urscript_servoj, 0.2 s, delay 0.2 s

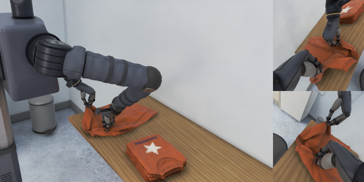R joints 76 23 -130 97 57 -11 11, 389 -12 26, 0 0 -100, 9 100 0, 0, tips 15 38 125, 22 51 126, 4 50 125, -13 47 121, -28 49 109. L joints 32 57 -79 130 11 -57 58, 363 143 99, 1 0 -100, -89 46 -1, 0, tips 15 -38 126, 21 -51 126, 4 -47 125, -13 -47 121, -28 -49 109. Torso joints 802. Base. Camera -174 -947 769, 57 70 -43, 79 -60 6
servoj([1.3240, 0.4092, -2.2698, 1.6903, 0.9937, -0.1998, 0.1913]) # right
rq_move(255) # right
set_thumb([0.015, 0.038, 0.125]) # right
set_index([0.022, 0.051, 0.126]) # right
set_middle([0.004, 0.050, 0.125]) # right
set_ring([-0.013, 0.047, 0.121]) # right
set_little([-0.028, 0.049, 0.109]) # right
servoj([0.5557, 0.9963, -1.3704, 2.2666, 0.1841, -0.9974, 1.0076]) # left
rq_move(255) # left
set_thumb([0.015, -0.038, 0.126]) # left
set_index([0.021, -0.051, 0.126]) # left
set_middle([0.004, -0.047, 0.125]) # left
set_ring([-0.013, -0.047, 0.121]) # left
set_little([-0.028, -0.049, 0.109]) # left
set_torso([0.802])
set_base([0.000, 0.000, 0.0000])

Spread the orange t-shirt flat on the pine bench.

servoj([1.2142, 0.6047, -2.0262, 1.8786, 0.7718, -0.4365, 0.3706]) # right
rq_move(254) # right
set_thumb([0.020, 0.074, 0.107]) # right
set_index([0.019, 0.030, 0.116]) # right
set_middle([0.005, 0.042, 0.121]) # right
set_ring([-0.013, 0.048, 0.121]) # right
servoj([0.5583, 1.0001, -1.3616, 2.2815, 0.1830, -1.0116, 1.0142]) # left
set_thumb([0.019, -0.076, 0.107]) # left
set_index([0.019, -0.030, 0.116]) # left
set_middle([0.005, -0.039, 0.120]) # left
set_little([-0.028, -0.050, 0.109]) # left
